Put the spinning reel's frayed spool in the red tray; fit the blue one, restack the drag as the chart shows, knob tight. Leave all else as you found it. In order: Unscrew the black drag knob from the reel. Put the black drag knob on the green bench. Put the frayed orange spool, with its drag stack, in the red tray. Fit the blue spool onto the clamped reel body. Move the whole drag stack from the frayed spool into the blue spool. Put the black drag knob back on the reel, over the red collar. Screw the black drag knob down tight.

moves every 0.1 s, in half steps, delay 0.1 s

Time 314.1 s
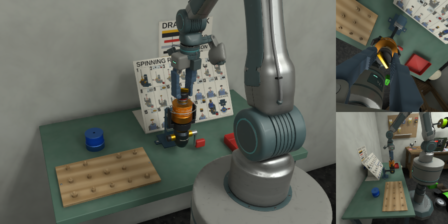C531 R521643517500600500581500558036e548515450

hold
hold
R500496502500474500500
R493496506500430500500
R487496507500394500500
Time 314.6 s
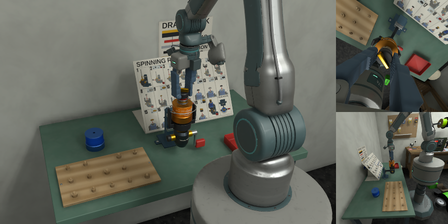C531 R521643517500600500574500567036e548516450

R484496504500380500500
R484496502500380500500
R483496498500380500500
R484496493500380500500
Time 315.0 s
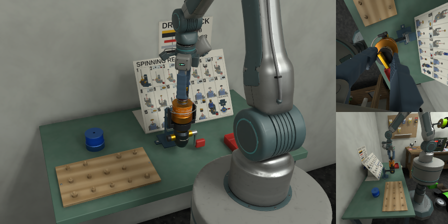C531 R517643518501600500502500600036e547516451

R485496489500380500500
R486496485500380500500
R490496482500380500500
R493496479500380500500
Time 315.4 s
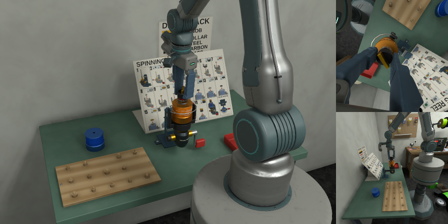C531 R514643517501600500427500568036e546516450

R497496478500380500500
R501496477498380498500
R505496476498380498500
R507496478500380498500
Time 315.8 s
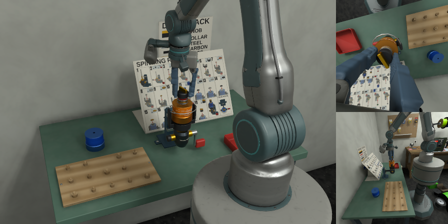C531 R513643514500600501400500491036e546515448

R512496479500380498500
R514496482500380498500
R517496486499380496500
R520496489501380496500
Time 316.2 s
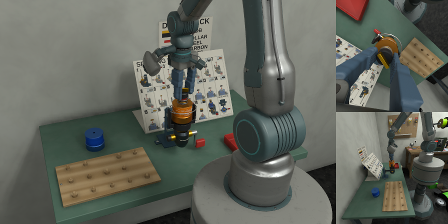C531 R514643510499600500440499420036e547514446

R521496493502380498500
R522496497502380498500
R521496501502380498500
R519496504503380497500
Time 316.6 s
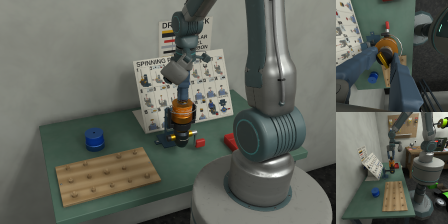C531 R518642509499600499519499402036e549514445

R518496508503380497500
R515496511503380497500
R513496513503380497500
R509496514502380498500
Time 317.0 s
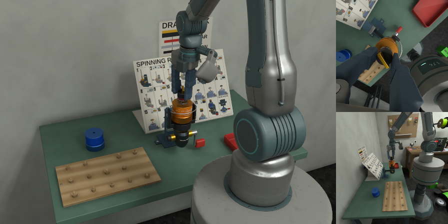C531 R521642511500600499586500449036e549514446

R505496515502380500500
R503496512502406500510
R501496506502450500500
hold
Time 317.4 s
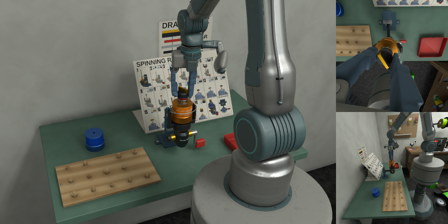C531 R522642515500600499598500518036e549515448

hold
R503498493502526500500
R507498486502570500500
R505498478500606500500
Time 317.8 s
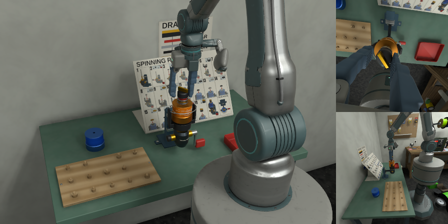C531 R522642514500600500600500510046e550514447

R501498475500618502500
R493498479500620502500
R487498480500620502500
R484498483498622500500
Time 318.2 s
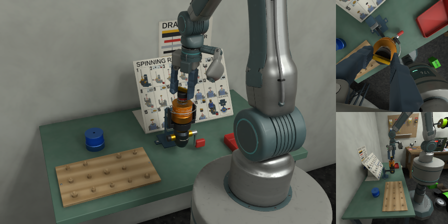C531 R521642510500600501575500434046e550514444

R480498486498620502500
R480498492498620502500
R479498497500620502500
R480498500500622502500
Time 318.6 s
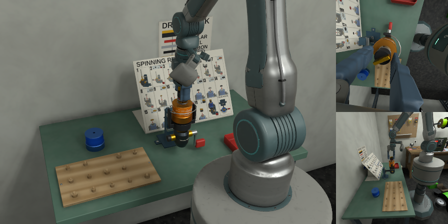C531 R517642508500600500501500400046e548514445

R479498505500620502500
R482496510500620502500
R485496516500620502500
R489498517500620502500
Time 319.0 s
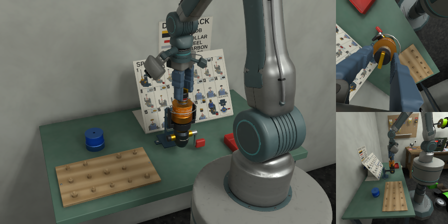C531 R514642510501600500434501425046e547515446

R494498518500620502500
R498498519500620502500
R503496522500620502500
R507496521500620502500
